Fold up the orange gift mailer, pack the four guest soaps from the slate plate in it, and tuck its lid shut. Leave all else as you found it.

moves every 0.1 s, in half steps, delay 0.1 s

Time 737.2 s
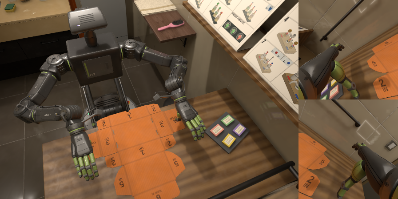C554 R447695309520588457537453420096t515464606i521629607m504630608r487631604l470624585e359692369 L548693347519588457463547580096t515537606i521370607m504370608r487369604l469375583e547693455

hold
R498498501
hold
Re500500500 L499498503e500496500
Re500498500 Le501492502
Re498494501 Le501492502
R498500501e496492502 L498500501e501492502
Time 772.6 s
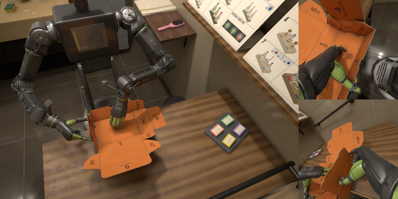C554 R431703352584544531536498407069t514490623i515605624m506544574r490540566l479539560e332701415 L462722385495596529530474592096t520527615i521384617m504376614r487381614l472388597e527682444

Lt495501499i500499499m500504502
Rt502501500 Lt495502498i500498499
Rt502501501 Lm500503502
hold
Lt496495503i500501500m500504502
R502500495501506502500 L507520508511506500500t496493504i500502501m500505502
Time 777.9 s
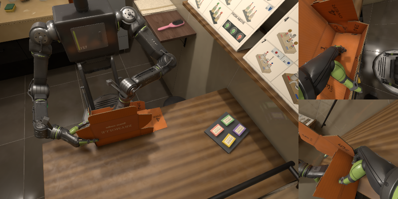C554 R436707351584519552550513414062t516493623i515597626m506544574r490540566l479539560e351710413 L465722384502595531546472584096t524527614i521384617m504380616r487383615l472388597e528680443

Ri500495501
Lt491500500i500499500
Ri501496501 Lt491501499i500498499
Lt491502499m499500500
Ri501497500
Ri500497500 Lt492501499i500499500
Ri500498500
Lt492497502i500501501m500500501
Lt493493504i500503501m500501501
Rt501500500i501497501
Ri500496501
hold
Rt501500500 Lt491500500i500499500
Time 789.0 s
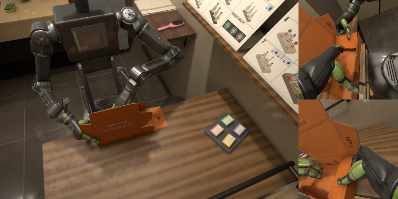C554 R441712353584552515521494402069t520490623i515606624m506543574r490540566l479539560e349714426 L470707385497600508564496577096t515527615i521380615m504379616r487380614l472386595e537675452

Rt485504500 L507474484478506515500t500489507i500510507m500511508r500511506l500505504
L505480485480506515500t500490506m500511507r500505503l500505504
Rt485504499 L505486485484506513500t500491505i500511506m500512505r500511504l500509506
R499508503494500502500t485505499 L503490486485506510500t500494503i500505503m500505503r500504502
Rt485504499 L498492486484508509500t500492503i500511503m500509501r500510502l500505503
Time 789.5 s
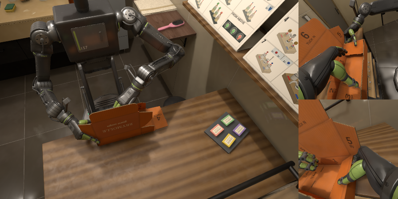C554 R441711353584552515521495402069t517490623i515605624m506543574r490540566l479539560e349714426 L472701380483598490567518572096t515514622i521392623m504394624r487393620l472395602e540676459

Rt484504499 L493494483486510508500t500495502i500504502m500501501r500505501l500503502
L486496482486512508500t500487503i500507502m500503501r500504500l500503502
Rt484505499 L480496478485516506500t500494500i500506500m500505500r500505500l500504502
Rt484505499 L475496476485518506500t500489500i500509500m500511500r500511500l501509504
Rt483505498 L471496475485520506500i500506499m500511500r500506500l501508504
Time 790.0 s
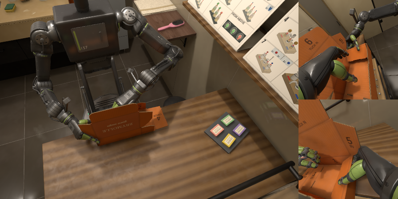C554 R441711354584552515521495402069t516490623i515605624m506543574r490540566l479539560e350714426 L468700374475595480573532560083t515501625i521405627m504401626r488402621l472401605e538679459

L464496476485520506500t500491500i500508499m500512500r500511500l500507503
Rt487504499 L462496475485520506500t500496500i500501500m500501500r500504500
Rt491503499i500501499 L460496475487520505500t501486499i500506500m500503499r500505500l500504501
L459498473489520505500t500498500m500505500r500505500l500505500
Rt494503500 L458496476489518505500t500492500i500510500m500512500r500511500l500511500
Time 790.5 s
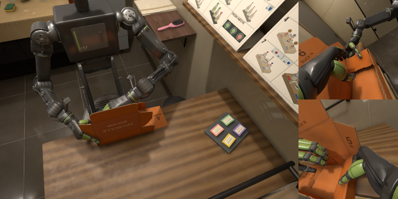C554 R441712354584552515520494402069t515490623i515605624m506543574r490540566l479539560e350714426 L458699367466590473581543541060t515488624i521413626m504412625r488413621l473412609e532683451

Ri500502499 L457496479491514504500t499497500i500509500m500510500r500505500l500504500
Rt495503500 L458496482493510503500t500491500i500511500m500510500r500505500l500504500
Rt498502500i500503499 L460498486494508502500t500493499i500503499m500502499r500505500l500505500
Rt495503500 L463512489t500498500i501505500m500504500l500504500
Rt496502500i500503499 L464538491t500497500i501505500m500505500r500505500l500504500e476512488
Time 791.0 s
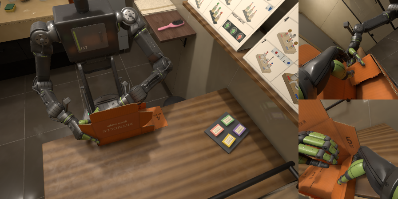C554 R441712353584552515521494402069t519490623i515605624m506543574r490540566l479539560e349714426 L447699361460587472583547528039t515479624i521425625m504425625r488424622l473422609e523686442

Rt493502500 L472542494t500497500i500505500m500504500r500505500l500504500
L488522498t500499500i500501500m500501500r500505500l500505500
Rt493502500 Lt501489497i499507498m500503499r500503500
Lt500498500i500501500m500502500
Ri500499501 Lt500493499i500504500
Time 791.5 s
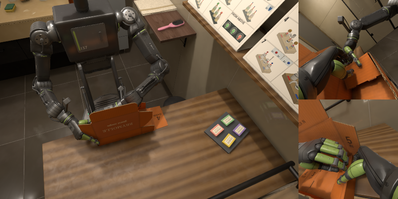C554 R441712353584552515521494402070t520490623i515608623m506543574r490540566l479539560e349714426 L442706359460587472583547528026t516473623i521433625m504430625r488430621l472428609e519688441

Ri500498501 Lt499504501i500498500m500499500
Li500498500m499500500
hold
hold
L503498501
Ri500499501
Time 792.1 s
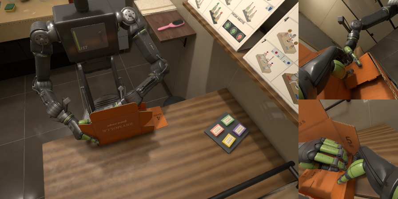C554 R441712353584552515521494402070t520490623i515606623m506543574r490540566l479539560e349714426 L443706359460587472583547528030t515476624i521431625m503431625r488430621l472428609e519688441

Lm501500500
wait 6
Ri500501500
hold
Ri500502500
hold
L500504500499500498500t501498500i500501500
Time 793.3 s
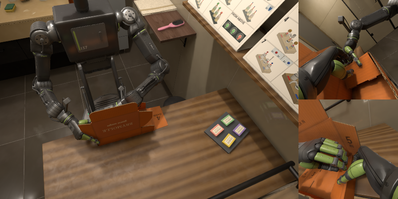C554 R441712353584552515521494402070t520490623i515606623m506543574r490540566l479539560e349714426 L443706359460587472583547528030t515476624i521431625m504431625r488430621l472428609e519688441

Ri501500500 L502516499500502496500t501493499i500503500m500501500
L501524497501502493500t500498500i500501500m499500500r500501500l500501500
L500524496503500492500t500495499i500502500m500502500
R500500500503500497500 L501518497502500495500t500503500i500499500m500500501
R499494498514498486500 Lt500503501
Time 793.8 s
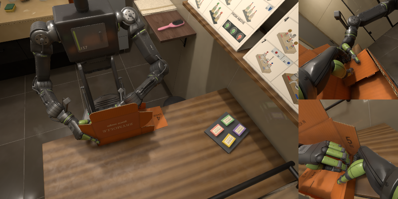C554 R441712353584552515521494402068t519491623i516605624m506543574r490540566l479539560e349714426 L443710358464589473586543528023t515471623i521433625m504432625r488431621l472429609e518688440

R498490494520498479500i500502499 Li500499501
R496490491521498478500t498501500 L500514500t500502501
R495492489521492478500t497500500 Lt500502500m500500499
R493494488520484479500t498497500i499504499 Lt500503500i500502500
R484494483517484482500t498496500i499505498 Li500503500
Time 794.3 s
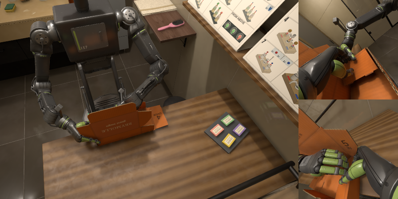C554 R441709352591532528526509404066t513492623i516603625m506543574r490540566l479539560e349713424 L443710358463589473586544528028t515473624i521429626m504431625r488431621l472429609e518688440

R475492480515488490500i500502499 Li500504499
R458494476510492498500t503499500 Lt500503501
R434496471506496504500 Li499505499
R417496467503498507500 L501512502499498503500t500505501i499502500m500498501r500498500l500498500
R408496464499498513500t501499500 L503510501496496517500m500498500
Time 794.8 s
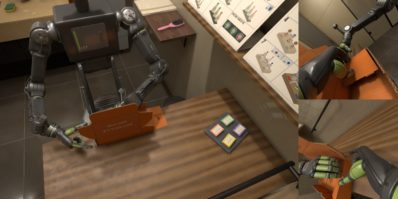C554 R429708345589524538535518408071t514488623i516606623m506544574r490540566l479539560e345709417 L443710358463589473585544528030t515476625i521431625m504431625r488431621l472429609e518688440

R418488468496492517500t501502501i500497501 L504506500493494525500t500507500i499497500m500496500r500495500l500495500
R439476477490482517500 L503502501491494525500t500507500i500496500
R458470487485476517500t500505501i499495502 L501498502494496517500t499509499i500493500m500495500r500494500l500495500
R466470490484474515500 L498500501499498503500t499508499m500496500
R471470492484472513500i500495501 L492502501506502487500t500508499i500495500m500496500r500496500l500496500
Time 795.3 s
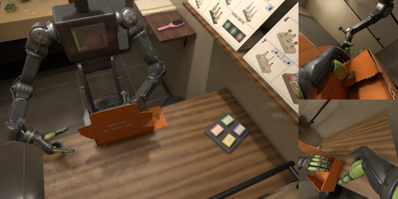C554 R410704339579540547545516412066t515492624i515602625m506544574r490540566l479539560e336700408 L443710358449580467575560528043t515483624i521426625m504425625r488424622l472423609e516695446

R471472492484472513500t500507502i500490502m500500499r500501499l500500499 L487504501512504476500t500506500r500498500
R473474496482474514500t500504500i500497500m500500501l500501500 L487510501514504471500t501502501i501500500m500501500r500501500l500500499
R478476498482474514500t500509501i500494501m500500499 L487516501513502469500t501499501m500501500l500501500
R480476499481474512500t501516501i501487502m500500497r500500497l500500498 L490520502512502471500t501494501i500505500m500504500r500505500l500505500
R484478502480474510500t500501500i500498500m500500499r500499500l500499500 L493520503513502473500t501494500
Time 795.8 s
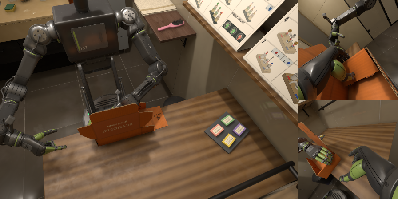C554 R402698337559557557564509424052t515501625i515593627m506544574r490541565l479540559e335690398 L441714357470592477588537532049t514488624i521423625m504424625r488423622l472421609e516688438

R487482505480474510500t500506500i500494500m500500499r500500499l500500499 L493520503513502480500t501488500i500505500m500505500r500505500l500505500
R488484507480474510500t500495499i500508499m500500502r500500502l500500501 L492520501513502488500t501499500i500505500m500505500r500499500l501500500
R490486508480474508500t500506500i500498500m500500499r500501499l500500499 L494514500509502494500t502502500i500505500m500505500r500498500
R496490510481474508500t500497499i500504499m500500501r500500501l501500501 L494504502i500505500m500505500l500499500
R498492516481474506500t500506500i500493500m500500499r500500499l501500499 L496500502i500505500m500505500
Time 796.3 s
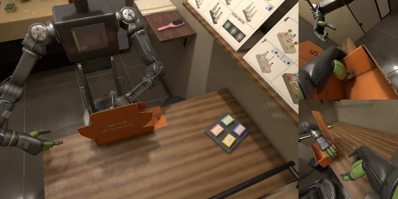C554 R398695338540572557580502440044t515507626i515589627m506544573r490541565l478539558e335684392 L439718358482598488592521533036t514483624i521432625m504431625r488425622l473424609e513683431

R498494522478474505500t500492499i500506498m500500502r500500501l500500501 L494498502i500505500m500505500
R498494531478474505500t500492499i500507498r500500501l500500501 L494498502i500505500m500501500
R496496543480474504500i500508499 L496498500i500506500m500499500e498494494
R496496553479474502500t500495500i500505500 L497498499t502485498i500506498m500503499r500502500
R496496560478474500500t500497500i500502500 Lt501486498i500503498r500501500
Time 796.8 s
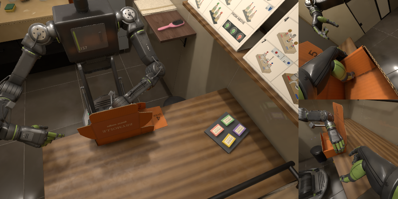C554 R396695345524584549592496462055t515499624i515595625m506543574r490540566l479539559e334683392 L438718357482598488592521533034t515485624i521438626m504434625r488425622l472424609e512682430

R498496548483480500500 L500498504500500500500t501486498i500504498m500504499r500501500
R500496526494490500500 Lt500490499i499507498m500504499r500501500
Lt500491499i499508498m500505499r500502500
Lt500491499i499509498m500505499
R501498502500500500500 Lt501489498i500509498m500505499r500502500
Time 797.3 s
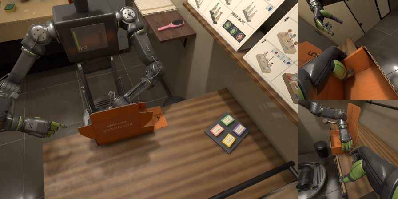C554 R395695353518588544596493474058t515497624i515597625m506543574r490540566l479539560e330684396 L438719357482598488592521533020t515475624i521441625m504439625r488428622l472424609e512682430

L501496502t501487497m500505499r500502500
Lt501485496i500510497m500506498
Lt501483496i499511497r500502500l500501500
Lt501482495i499511496m501506498r500502500
Lt501481495i499512496m501507498r500502499
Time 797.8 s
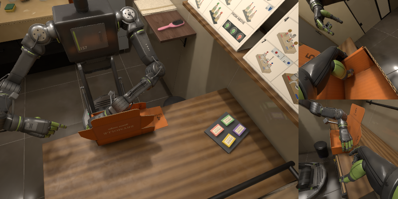C554 R395695353518588544596493474058t515497624i515597625m506543574r490540566l479539560e330684396 L438718357482598488592521533018t515475624i521442625m504441625r488430622l472425609e512682430

Lt501479494i500513495r500503499l500501500
R500496504
Lt501477493i499514495m500508497
Lt502476493r500501500l500501500
Lt502475492i498515494m500509496
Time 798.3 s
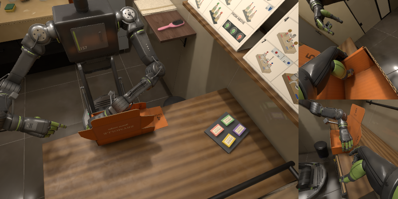C554 R395695353518588544596493474058t515497624i515597625m506543574r490540566l479539560e330684396 L438718357482598488592521533017t515475624i521443625m504442625r488434621l472426609e512682430

Lt502474492i499516494r500501500l500501500
Lt502473491i499516493m500510496r500501500l500501500
Lt502472491i499517493r500501500
Lt502471489m501510495r500502500l500501500
hold
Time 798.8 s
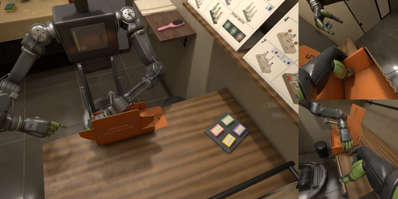C554 R395695353518588544596493474058t515497624i515597625m506543574r490540566l479539560e330684396 L438718357482598488592521533016t514474624i521443625m503442626r488435621l472427609e512682430

Lt503470489i498518492m501511495r500502500l500502500
Lt503470488i498520491m500512495r500502500
Lt503471488r500502500l500502500
Li500517492m501510496r500502500l500502500
Lt503473489i500518492r500502500
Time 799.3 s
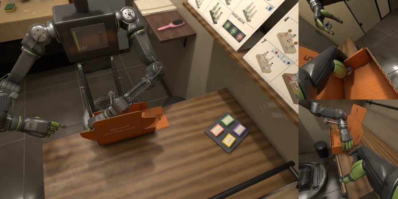C554 R395695353518588544596493474058t515497624i515597625m506543574r490540566l479539560e330684396 L438718357482598488592521533004t514466623i520448624m503447624r488438621l472429609e512682430

Lt503472488r500502500l500502500
Lm501510495r500502500l500502500
L501498502500498500500
L501498502500496500500m500510495r500502500l500502500
L502498504500492500500
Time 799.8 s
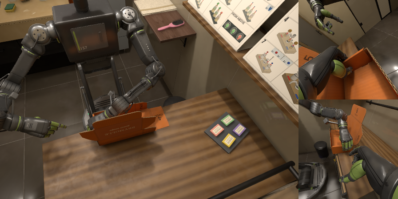C554 R395695353518588544596493474058t515497624i515597625m506543574r490540566l479539560e330684396 L438718357482598488592521534004t514467623i519449624m505447624r488441621l472432609e512682430

L502498504500490500500
L503498503500490500500t503478492i500513494m500508496r500501500l500501500
L503496503503494497500t501492498i500504499m500503499
L503496503507500495500t501501500i501499500m501499500r500498500l500498500
L503496501507502495500t501502500i501497500m501497500r500496500l500496500
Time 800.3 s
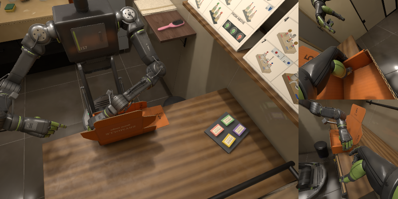C554 R395695353518588544596493474058t515497624i515597625m506543574r490540566l479539560e330684396 L438718357485598488590519540005t513468623i518448625m504447625r488443621l472434609e513682430

L503494501506502493500t501504500i500495500m500495500r500494500l500494500
L503494501508502493500t501507500i500486500m500487500r500493501l500494500
L503492503510502492500i501488500m500490500l500499500
L500474504509502485500t501501501i502492501l500503500
L497454508507502480500t501498501l500504500
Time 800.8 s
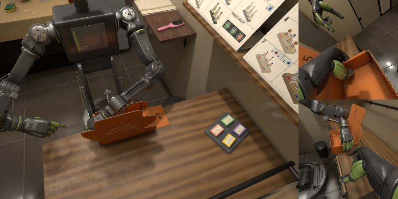C554 R395695353518588544596493474058t515497624i515597625m506543574r490540566l479539560e330684396 L439717358491600496591509539026t514476623i520435625m504434625r488434621l472428609e511679427

L499438518505500485500r500499500
L506436526
L518462523
L526494517
L519512510
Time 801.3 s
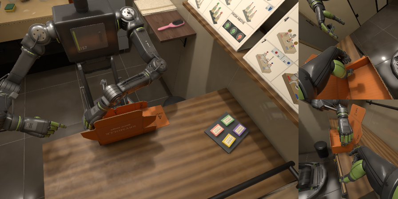C554 R395695353518588544596493474058t515497624i515597625m506543574r490540566l479539560e330684396 L441705362500600499592500539024t515473624i521434626m504434625r488433621l472431609e513670423

L508516503
L502518504
L502522504
L504530505m499498501
L506536504i500497501
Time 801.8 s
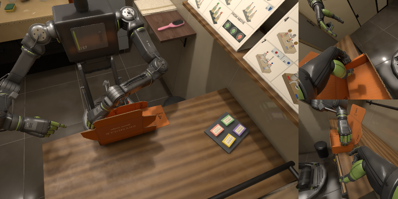C554 R395695353518588544596493474058t515497624i515597625m506543574r490540566l479539560e330684396 L442707362498600498592502539022t515473624i521437625m504435624r488433621l472431609e514672425

L507536506m499497502
R502498499 L509532505i501494502
L509506505m500496503
L506480504i501492502m500495503
L503476503502500495500i500496501
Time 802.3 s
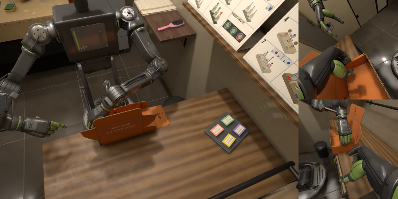C554 R395695353518588544596493474058t515497624i515597625m506543574r490540566l479539560e330684396 L442707362498600499592502539025t515473624i521433626m504433626r488433621l472431609e514672425

Li500501500m501500500
Li500503500m500502499
L500496504
L501496502
hold
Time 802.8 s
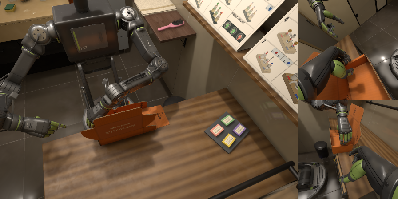C554 R395695353518588544596493474058t515497624i515597625m506543574r490540566l479539560e330684396 L442704363500600500592500539025t515473624i521433626m504433626r488433621l472431609e514670424

hold
Rt500499500i501502500m500500504r500500501
Rt500496500i503505500m499503521r500497512l501499504
Rt500493499i504507499m498525542r498512541l501501526
Rt500493499i505506499m498548543r497539553l497524546
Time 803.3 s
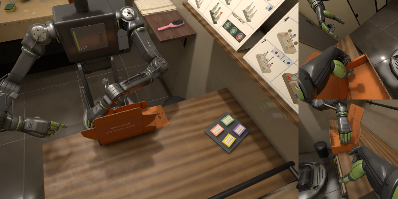C554 R395695353518588544596493474063t515494624i517601625m506544589r490538574l479538563e330684396 L442704362500600500592500539025t515473624i521434626m504433626r488433621l472431609e514670424

Rt500495499i503504499m499557527r497565539l491558539
Rr500548516l493558517
Rm500519500r501525500l495539496
Rr500512498l501512495
Rl500507496 L505496507500498500500t500502500i500498500m500498500r500498500l500498500e507494501
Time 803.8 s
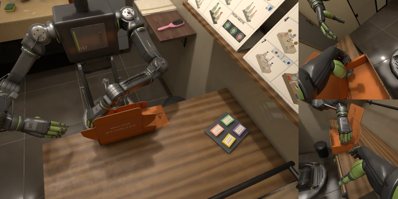C554 R395695353518588544596493474096t515488623i521606624m504605625r488600623l471599605e330684396 L442704362500600500592500539025t515473624i521434626m504433626r488433621l472431609e514670424

L525490520503486503500e528494517
Rl500503498 L547482537506472504500t500504500i500496500m500496500r500496500l500496500
Rl500501500 L559480545509466505500
Rl501499501 L561482544509466505500t500504500i500496500m500496500r500495500l500496500
Rl500499501 L561486540509466507500t500503500i500496500m500497500l500496500
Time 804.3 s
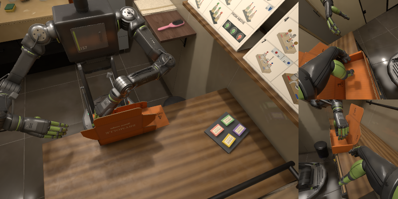C554 R395695353518588544596493474096t515488623i521606624m504606625r487607622l472604602e330684396 L452701370497600504582501557033t515477624i521430626m504429626r488429621l472427609e524670431

R506498504t500504501i500496501m500496500r500496500l500497501 L561488538510466509500t500504500i500496500m500496500r500496500l500496500
R541498520494496502500t500506502i500493503m500498501l500498501 L564490535510466509500t500504500i500496500m500496500r500496500l500496500
R580498539489490505500t500503501i500494501m500495500r500496500 L565494532510466509500t500504500i500496500m500496500r500496500l500496500
R600498544487488505500t500506501i500496501m500499500r500496500l500498501 L566496529508466510500t500505500i500496500m500496500r500496500l500496500
R601498541485488506500t500514502i500494501m500496500r500495500l500496502 L568498529509468511500i500496500m500496500r500496500l500496500
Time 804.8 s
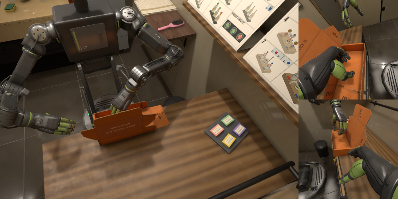C554 R406695358514591540598494479093t515492624i521599626m504602625r487602622l472601604e333686395 L469698379486599510560501580044t514483624i521423626m504423626r488422622l472420610e537670447

R598500540483488505500t500503500i501500500m500499500l500498501 L567502527509468511500t501505500i500495500m500495500r500495500l500495500
R597502538483488505500t500510501i500494500m500495500l500498501 L567502527508468514500t501504500
R596504535480486504500t500495499i500501499 L567504527508468514500t500506500i500495500m500495500r500495500l501497500
R598506529478484505500t500506500i500498500 L567506527506468515500t500505500i500496500m500496500r500496500l500497500
R601516521476484505500t500494498i500503499 L565506528505468517500t500506500i500494500m500494500r500494500l500497500
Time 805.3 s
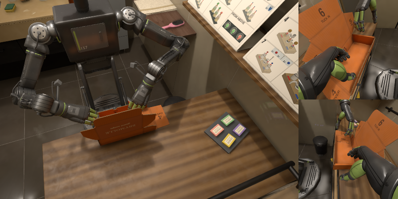C554 R432696367505597525600497492080t515501626i521595626m504597625r487598622l472598606e349689388 L487699386471595510533500595059t515490625i521416626m504416626r488416622l473414609e546668467

R600528513474484504500t500495499 L564508526505468517500t500505500i499495500m500495500r500495500l500497499
R582542506475486502500 L565512523504470520500t500506500i499494500m500494500r500494500l500494498e515474569
R560556499477490501500i500501500 L564516519505472522500t500506500i500494500m500494500r500494500l500494498
R539576495482494499500 L566526508503474523500t500506500i500494500m500494500r500494500l499493497
R524590495488496498500 L569538496501474523500t500507500i500494500m500494500r500494500l499494497
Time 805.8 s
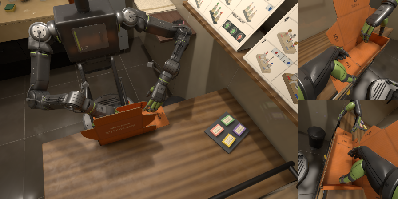C554 R455708368499600504600500505085t515496624i521597625m504597625r487598622l472598606e367691385 L504703392451587502505500600076t515499625i521407626m504407626r488407622l473406608e551663486

R509586496493498499500 L574550485500474526500t500506500i500495500m500494500r500495500l500494497
R500570500 L572554480499476524500
R496550502 L544536486498486516500r500498500
R496532502 Li500500499
R493518505500494500500 Ll499497499
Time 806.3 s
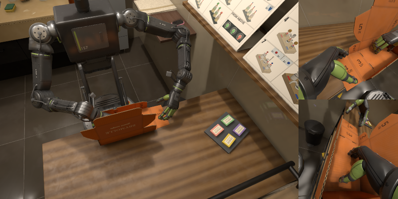C554 R458726367501600500600499506085t515496624i521597625m504596625r487598622l472598606e367697391 L520714388436576491487500599090t515506625i521401626m503401626r487400622l473403606e549667491

R490518508501490502500t500501500m500502501
R489518509503490503500 Li500499500
R489520509503492503500m501502501
R490524508 L498498501
R491528506
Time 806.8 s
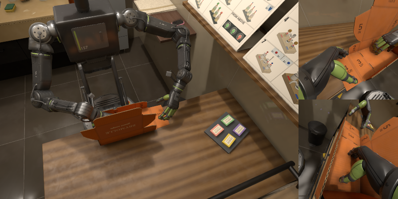C554 R457726368501600499599499512086t515496624i521597625m503598625r487598622l472598606e367697391 L520714389436577491487500599090t515506625i521400625m503401626r487400622l472400605e549667491

Rm502501501
Rm502501501
R489528505t501501500
Rt500502500
Rm502501502
Rt500502501
L497498497
Rm502500502 L496498495
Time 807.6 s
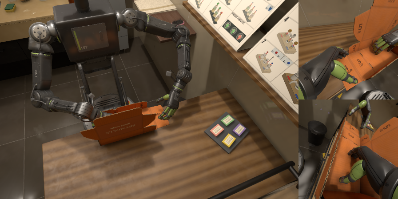C554 R458726368502600499599499512086t515496624i521597625m503597625r487598622l472598606e367697391 L520714389436577491487500599090t515506625i521401625m503401626r487400622l472400605e549667491

hold
Rm503500501
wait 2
R491524510
R493520514t500502500
R492518516503496503500
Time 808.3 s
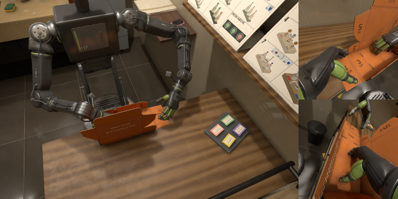C554 R458726368501600499599499512086t514496625i521597625m504598625r487598622l472598606e367697391 L520714388436577491487500599090t515506625i521401625m503401626r487400622l472400605e549667491

R490518519
R489518522502494504500
R487518522502492504500t505502501
Rt505503501m501498502
Rt506502501m501497501
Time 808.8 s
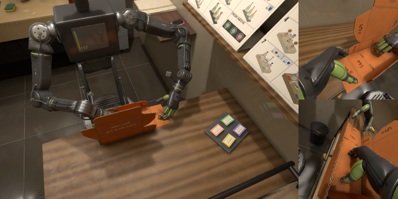C554 R457726371502600498599499516086t511497624i521597625m505599625r487598622l472598606e366698392 L520714388436577491487500599090t515506625i521401625m503401626r487400622l472400605e549667491

R493520505t507502501
R495524504504502505500t508502501m500496501
Rt508503501m500496501
R493524503t509504501
Rt509504501m499497502
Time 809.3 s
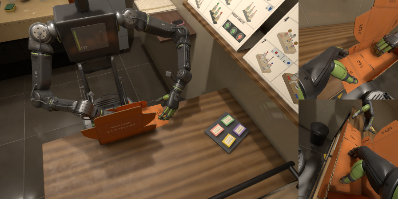C554 R457726371502600498599498516087t513495624i521597625m505598625r487598622l472598606e366698392 L520714388436577491487500599090t515506625i521401625m503401626r487400622l472400605e549667491

R491524504
Rt508505501m498497502 L498500496
L504506479500502500500
Rt507505501m498497501 L507512458501504502500
Rt506505501 L501516450500504504500
